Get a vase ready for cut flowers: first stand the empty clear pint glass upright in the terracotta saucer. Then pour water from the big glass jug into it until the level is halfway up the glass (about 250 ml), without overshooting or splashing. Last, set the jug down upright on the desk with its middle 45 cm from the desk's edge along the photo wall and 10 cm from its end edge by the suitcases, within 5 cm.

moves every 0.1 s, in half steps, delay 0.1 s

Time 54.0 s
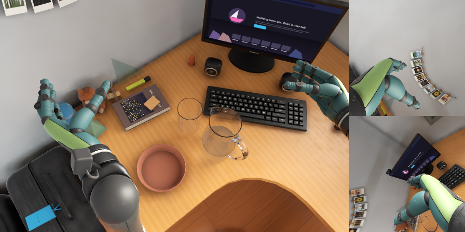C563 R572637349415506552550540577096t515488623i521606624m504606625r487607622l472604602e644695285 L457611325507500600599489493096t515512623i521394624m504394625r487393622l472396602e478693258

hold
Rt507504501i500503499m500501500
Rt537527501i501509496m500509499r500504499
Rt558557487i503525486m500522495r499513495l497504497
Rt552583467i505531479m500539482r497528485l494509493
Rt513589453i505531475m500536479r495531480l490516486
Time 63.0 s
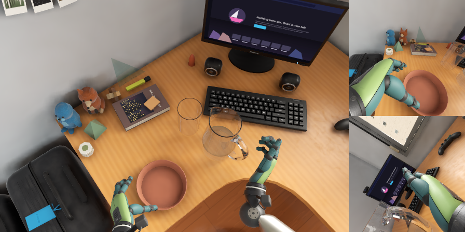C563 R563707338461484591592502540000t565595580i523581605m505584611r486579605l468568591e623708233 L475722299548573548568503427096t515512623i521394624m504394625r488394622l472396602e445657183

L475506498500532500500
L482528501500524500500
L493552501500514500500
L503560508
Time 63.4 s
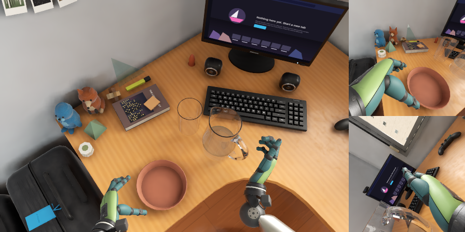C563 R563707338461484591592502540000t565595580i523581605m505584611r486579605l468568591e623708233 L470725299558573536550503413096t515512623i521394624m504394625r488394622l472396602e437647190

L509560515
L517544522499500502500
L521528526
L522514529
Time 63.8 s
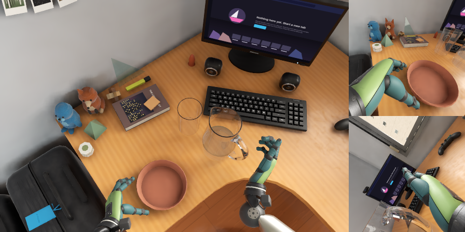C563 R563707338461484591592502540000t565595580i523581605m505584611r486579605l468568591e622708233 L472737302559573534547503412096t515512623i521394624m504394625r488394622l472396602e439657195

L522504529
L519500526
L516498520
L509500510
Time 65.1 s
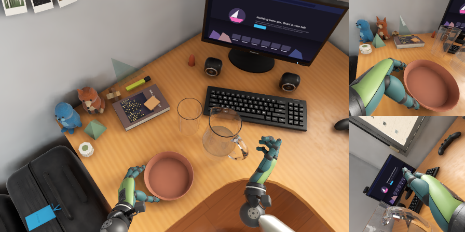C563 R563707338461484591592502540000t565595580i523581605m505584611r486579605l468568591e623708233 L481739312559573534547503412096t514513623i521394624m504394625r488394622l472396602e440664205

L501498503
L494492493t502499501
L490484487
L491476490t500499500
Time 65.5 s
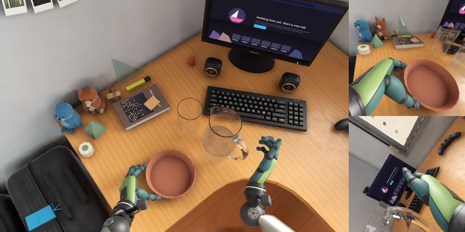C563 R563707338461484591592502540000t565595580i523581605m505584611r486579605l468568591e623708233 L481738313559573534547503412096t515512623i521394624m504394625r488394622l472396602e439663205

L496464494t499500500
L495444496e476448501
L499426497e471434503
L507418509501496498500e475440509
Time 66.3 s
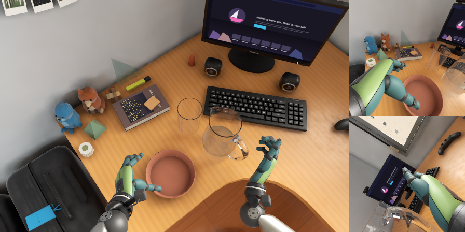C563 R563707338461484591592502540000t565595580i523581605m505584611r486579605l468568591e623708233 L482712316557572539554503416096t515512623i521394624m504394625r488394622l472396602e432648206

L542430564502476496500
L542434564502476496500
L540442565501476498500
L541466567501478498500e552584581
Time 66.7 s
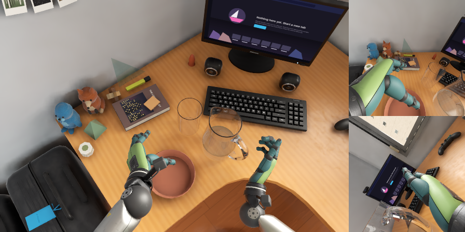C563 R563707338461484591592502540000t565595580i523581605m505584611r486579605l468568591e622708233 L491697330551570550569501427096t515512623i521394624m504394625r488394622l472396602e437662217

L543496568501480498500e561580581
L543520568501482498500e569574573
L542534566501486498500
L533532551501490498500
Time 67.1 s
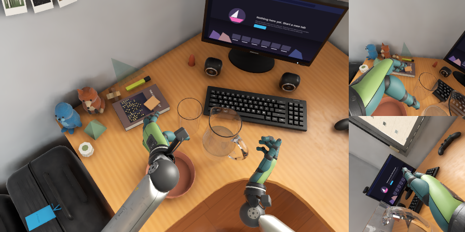C563 R563707338461484591592502540000t565595580i523581605m505584611r486579605l468568591e622708233 L501696347543569557580500440096t515512623i521394624m504394625r488394622l472396602e453683237

L523522534501492498500
L508510517
L502504505
hold
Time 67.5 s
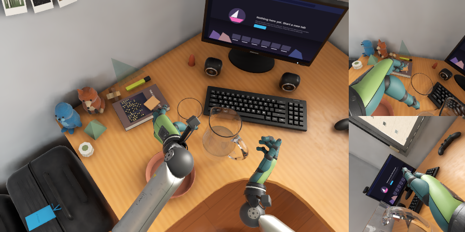C563 R563707338461484591592502540000t565595580i523581605m505584611r486579605l468568591e622708233 L505700354542569560582499443096t515512623i521394624m504394625r488394622l472396602e459686241

hold
L512518514
L523538527
L532550538
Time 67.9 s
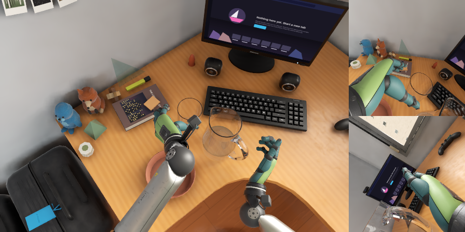C563 R563707338461484591592502540000t565595580i523581605m505584611r486579605l468568591e623708233 L507703356542569559582499443096t515512623i521394624m504394625r488394622l472396602e460687242

L532554542e541520531
L529548539e536514528
L523536532e532512522
L518528523e525510517
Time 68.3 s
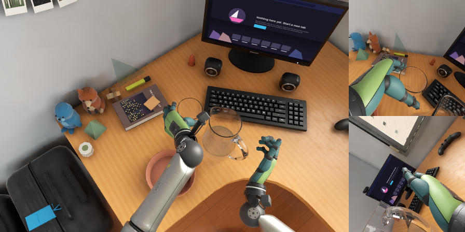C563 R563707338461484591592502540000t565595580i523581605m505584611r486579605l468568591e622708233 L514714365542569559582499443096t515512623i521394624m504394625r488394622l472396602e470692249

L512520518
L506512511
hold
hold
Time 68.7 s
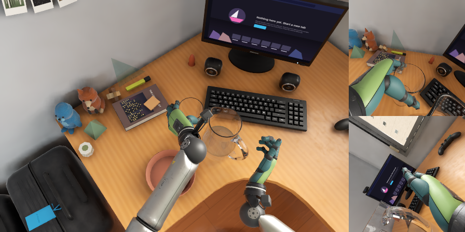C563 R563707338461484591592502540000t565595580i523581605m505584611r486579605l468568591e623708233 L515717367542569559582499443096t515512623i521394624m504394625r488394622l472396602e473693251

Lt500498501m500503500r500502500l500502501
Lt500492501m500508500r500508500l500506503
Lt500489501m500512500r500511500l500508504
Lt500488501m500512500r500511499
Lt500488500m500512500r500511500l500504502
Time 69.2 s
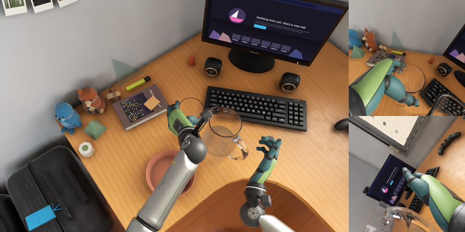C563 R563707338461484591592502540000t565595580i523581605m505584611r486579605l468568591e623708233 L515717367542569559582499443093t515505624i521394624m504401625r488401622l472401605e473693251

Lt500494501i500505502m500500501r500499500l501500500
Lt500480501i500513504m500502500r500497500
Lt501465499i499521505m500507500l500499500
Lt502460497i499520504m500510499
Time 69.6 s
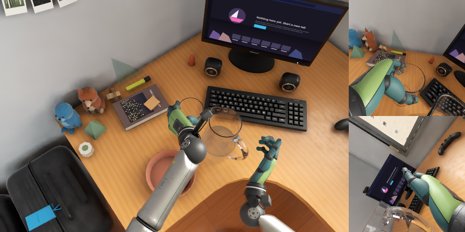C563 R563707338461484591592502540000t565595580i523581605m505584611r486579605l468568591e623708233 L515717367542569559582499443084t515500625i521396625m504406626r488405622l473404606e473693251

Lt502458495i499520504m500511499r500501500l500501501
L500500500i500518503m500511499r500502500l500502501
L497488497i500516503
L493472495
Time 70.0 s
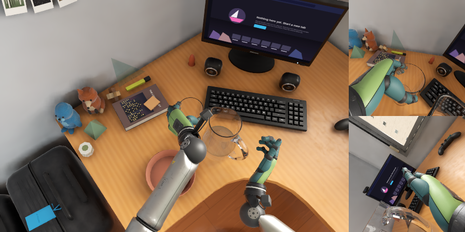C563 R563707338461484591592502540000t565595580i523581605m505584611r486579605l468568591e623708233 L515717367542569559582499443079t515498625i521402626m504407625r488406622l472404607e473693251

L488448493
L481432488e471480503
L477434473502502501500e460476492
L476450455499506502500t505459495
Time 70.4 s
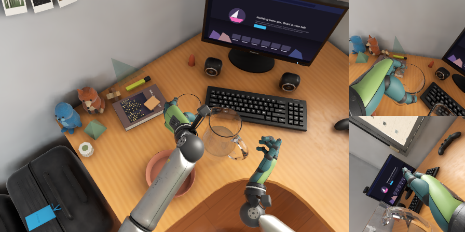C563 R563707338461484591592502540000t565595580i523581605m505584611r486579605l468568591e623708233 L512705365542569560582500443080t513499625i521399626m504407625r488406622l472405607e469690251

L473470432500510500500
L470484413500514500500
L470492402500516500500e426456410
L470492402500516500500e424440407
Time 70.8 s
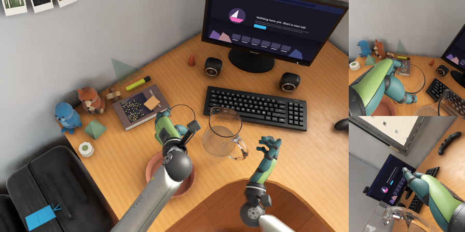C563 R563707338461484591592502540000t565595580i523581605m505584611r486579605l468568591e623708233 L506700349546569556577500437080t514499625i521399626m504407625r488406622l472405607e457685239

L472498408500514500500e436436412
L475506415500512500500t506459495i499517503e448436419
L483520432498508499500
L489532450
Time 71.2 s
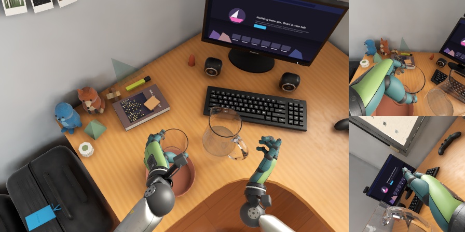C563 R563707338461484591592502540000t565595580i523581605m505584611r486579605l468568591e623708233 L500700329551569551571500430081t514499625i520399626m504408625r488406622l472405607e443672220

L493530466
L494522478
L498510490
L499504497500500500500
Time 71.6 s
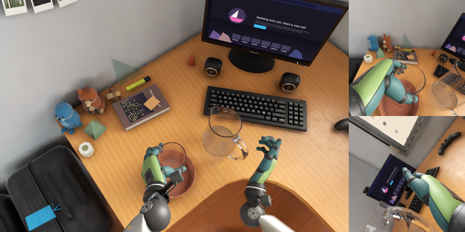C563 R563707338461484591592502540000t565595580i523581605m505584611r486579605l468568591e623708233 L499706322551569551570500429081t515500625i520400626m504409625r488406622l472405607e441669211

hold
hold
R484500497500502500500 L498508499499500497500i500515503m500509500
R466502494e478500517 L496518498498500495500
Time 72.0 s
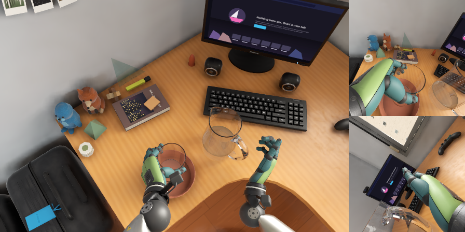C563 R563707338461484591592502540000t565595580i523581605m505584611r486579605l468568591e623708233 L499706322552569551570500429081t515500625i520400626m504409625r488406622l472405607e441669211

R455504494500502500500e476500531 L494528499498500495500
R453504493500502500500e476500535 L494532499498500495500
R457502495500502500500e480500537 L494530498498500495500
R468502497e490500535 L498522499
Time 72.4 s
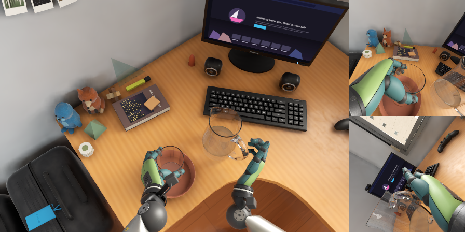C563 R553707337463484591592502538000t565595580i523581605m505584611r486579605l468568591e617708238 L498713322555568550570496429080t515500625i520400626m504408626r488406622l472405607e442669210

R477500499e492500529 L500516500
R481500498e493498521 L500512500
Re495500511
R496500500
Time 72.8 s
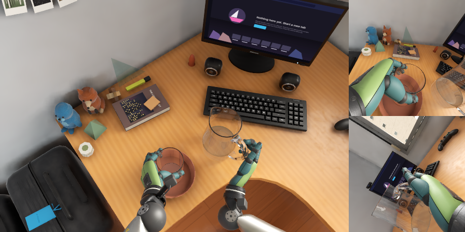C563 R548707336463484592593503538000t565595580i523581605m505584611r486579605l468568591e615708244 L498716322555567550570495429080t516500625i521400626m504408626r488406622l472405607e443671209

hold
Ri500492496m500492496r501491496l501494497 L501506498t502468498i500511502m500507499
Ri500487493m500486492r501486493l502489493 Lt501489501i500503501m500502500
Ri500487493m500486492r501486492l502490493 Lt500501500i500499500m500499500r500499500
Ri500489492m500487491r501488491l501491492 L498506499m500498500r500498500l500499499
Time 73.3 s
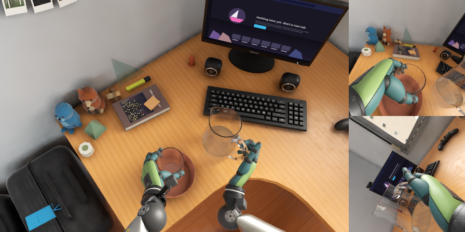C563 R548707336463484591592503538000t565595580i523574602m505577607r487571602l469563588e615708244 L498716322555567550570496429082t515500624i521399626m504408626r488406622l472405607e443671209

Ri500491491m500489490r500490490l500501501 Lt501501500i499499500m500498500r500497500l500498499
Ri500492490m500490489r500491490 Lt500500501m500497500r500497500l500497499
Ri500493490m500492489r500493489 Lt500505500i500499500m500493500r500493500l500493497
Ri500494490m500493489r500494489 Lt499510498i500497499m500488500r500490500l499490495
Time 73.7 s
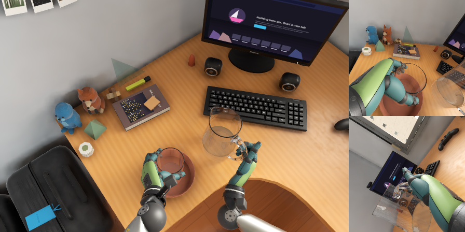C563 R548707336463484591592502538000t565595580i523561590m505561595r487557590l470559585e615708245 L498716322555567550570495429086t516504624i521398626m504406626r488404622l472405607e443671209

Ri499494490m501493488r500494489 Lt499510497r500491500
Ri500494489m500493488r500494488 Li500497499
Ri500501502m500494488r500500499 Lt500501500i500496499
Ri500501500m500498497r501500500l500498498
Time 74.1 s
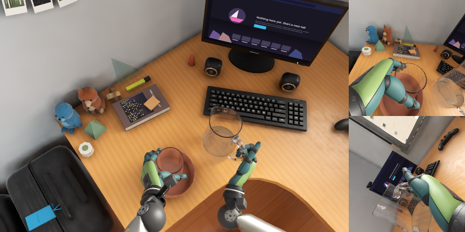C563 R548707337463484591592503538000t565595580i522553579m505553580r488549576l470560586e615708245 L498716322555567549570495429096t515514622i521396625m504394626r487393622l471396602e443671209

Rt499501500i500500499r501500500 Li500499500
Rt497502499i500499499m500500499r500500499l500498498
Rt496502499i500499498m500500499r500500499l500498498
Ri500499498m500500498r500500498l500497498
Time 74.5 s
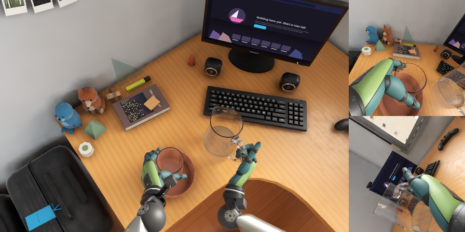C563 R548707337463484591592503538000t563597580i522553579m505550575r488549576l470558584e615708245 L498716322555567549570495429096t515513623i521394624m504394626r487393622l471395602e443671209

Rt496502499m500500498l500497498 L498498499
Rt495502499i500499497l500497497 L494492493t500499500
Rt495502499i500499497m500500497r500499497 L488484488
Ri500499497m500500497 L480476481
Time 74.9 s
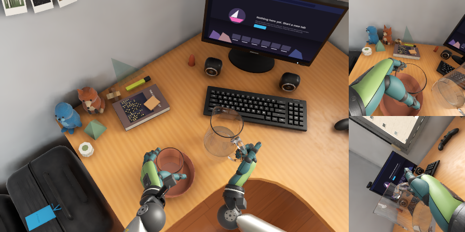C563 R548707337463484591592503538000t559598579i522552577m505550574r488548575l470555582e615708245 L497716321555567550570495429096t515512623i521394624m504394626r487393622l471395602e443670209

Rt498501500i500499497m500500497l501499499 L472468475
Rt498501500i500499497m500500497r499499497 L469464471
Ri500499497m500500497l500499499 L467468471501500498500e466420483
Ri500499497m500500497l500499499 L462482466506500496500e469416480
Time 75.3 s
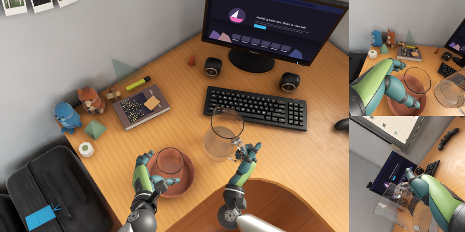C563 R548707337463484591592503538000t555600578i522551574m505550570r488547572l471553580e615708245 L491708316555567550570495429096t515512623i521394624m504394626r487393622l471395602e435654204

Ri500499497m500500497r500500497l500499499 L459494463509502495500e482428471
Rm500500497l500499499 L461502464509504493500
Rt501499500i500499497m500500497l500499499 L459508463509504493500e518490432
Rt504498500m500500497r500500497l500499499 L456512460512502492500e541522409
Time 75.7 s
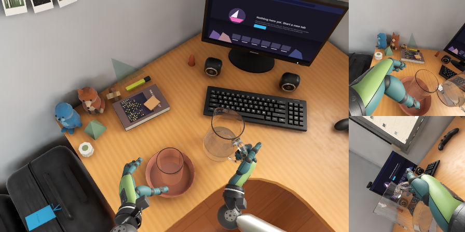C563 R548707337463484591592503538000t554600578i522550572m505549568r488547570l471552578e615708245 L483706309558562552569497428096t515512623i521394624m504394626r487393622l471395602e433644198

Rt506497501i500500497m500500497l500499499 L453512458512502492500e552532405
Rt508497502i500500497m500500497l500499499 L459508463511502494500e547528425
Rt507497502m500500497r500500497l500499499 L467506471509502495500e541522446
Ri500500497l500499499 L483504484e523514471
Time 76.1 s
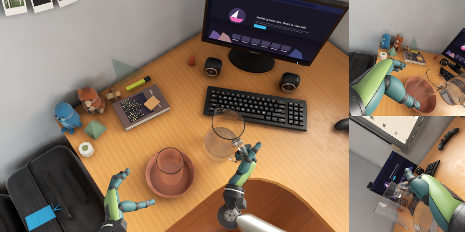C563 R548707337463484591592503538000t560598579i522550570m505549566r488547568l471551577e615708245 L474708301562555556567499426096t515512623i521394624m504394626r487393622l471395602e442649180

Rm500500497l500499499 L493502495e508506491
Rr500500497l500499499 Le501500498
Ri501500497l500499499
R505500498502502501500m500500497l500499499e506500507
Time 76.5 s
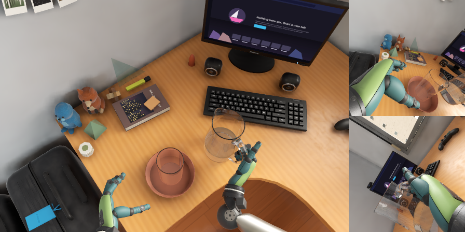C563 R548707337463483591592503538000t565596580i522550568m505548565r488546566l471550576e615708245 L472709298563553556567499426096t515512623i521394624m504394626r487393622l471395602e445650177

R507496499505502504500l500499499e510500517
R510490502508504506500i500500497r500500498l500499499e512500529
R512484503513504505500m500501497r500500498l500499499e513498536
R510476507517502507500r500500498l500499499e513498536
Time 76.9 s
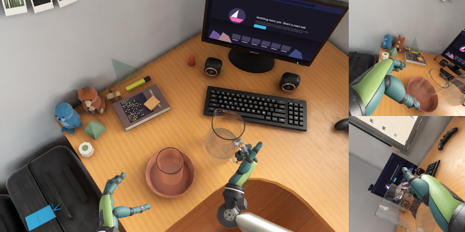C563 R549706337465479591593504537000t565596580i523549568m505548563r488546564l471549575e616708249 L472709298563553556567499426096t515512623i521394624m504394626r487393622l471395602e445650177

R509470508514502508500i500500497m500501497r500500498l500499499e511496531
R508464508510498507500r500500498l500499499e516498520
R508454508508492508500t498501499r500500498l500499499e522500514
R508448508508490508500t497501499m500501497r500500498l500499499
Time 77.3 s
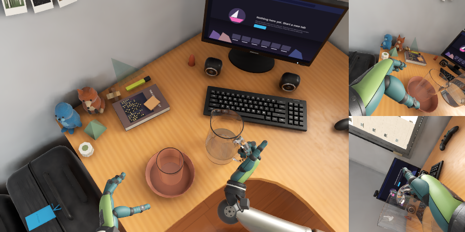C563 R551701338467468589593504536000t564596580i522547569m505548561r488546562l471548574e619707255 L472709299563553556567499426096t515512623i521394624m504394626r487393622l471395602e445650177

R507446509506490507500t497502499i501502495r500500498l500499499
R505454509504492506500t496502499m500501497l500499499
R504468506504494506500t495502499i501502495r500501498l500499499
R501484503m500501497l500499499
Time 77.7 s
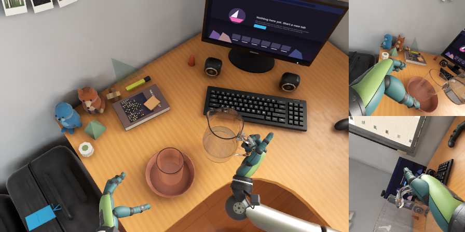C563 R553691340461464585590505543000t560598579i522545567m505546560r488546559l471546573e625707257 L472709298563553556567499426096t515512623i521394624m504394626r487393622l471395602e445650177

Rr500501498l500499499
Ri501502495l500499499
Rt502499501m500501497l500499499
Rt505498501r500501498l501499499
